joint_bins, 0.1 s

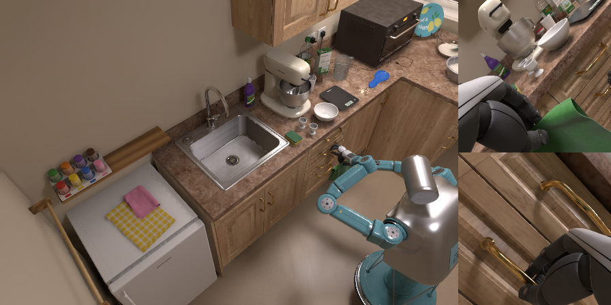R joints 62 31 -60 65 -65 -32 121, 795 -258 651, 79 0 -61, 61 0 79, 7, tips 15 38 125, 21 59 126, 4 60 125. L joints 117 24 -64 119 56 -100 71, 556 32 973, 25 -6 -97, -94 23 -26, 1, tips 16 -42 122, 21 -57 124, 5 -58 124. Torso joints 88. Base. Camera 22 1174 2399, 54 -38 -75, -64 -77 -6

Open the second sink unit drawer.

128 128 128 128 128 128 128 0 130 138 124 128 121 125 128 125 127 128 128 128 128 128 128 128 0 128 128 128 128 128 128 128 128 128 128 128 128 128
